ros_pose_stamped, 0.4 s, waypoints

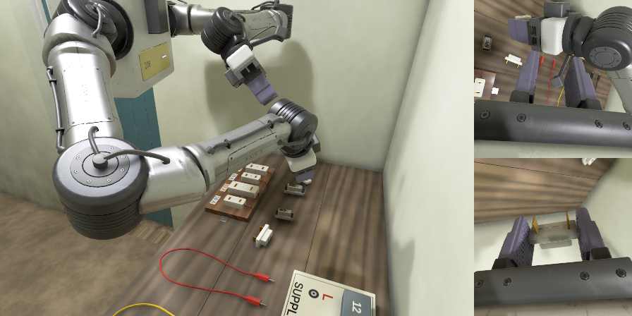R 488 -207 230, 20 55 -81, -37 81 46, 51. L 405 -189 389, 61 -37 -70, -12 -92 38, 33. Base. Camera 422 -806 570, -12 87 -48, 99 13 -1
right_pose: {position: {x: 0.4878, y: -0.2069, z: 0.2304}, orientation: {x: -0.152, y: 0.939, z: 0.269, w: 0.148}}
right_gripper: {position: 0.0511}
left_pose: {position: {x: 0.4054, y: -0.1890, z: 0.3885}, orientation: {x: 0.922, y: 0.010, z: 0.329, w: 0.205}}
left_gripper: {position: 0.0330}
base: {forward: 0.0000, left: 0.0000, turn_left: 0.000}

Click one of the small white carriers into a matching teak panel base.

right_pose: {position: {x: 0.4615, y: -0.2140, z: 0.2611}, orientation: {x: -0.363, y: 0.852, z: 0.297, w: 0.231}}
right_gripper: {position: 0.0411}
left_pose: {position: {x: 0.4059, y: -0.1888, z: 0.3888}, orientation: {x: 0.922, y: 0.010, z: 0.329, w: 0.205}}
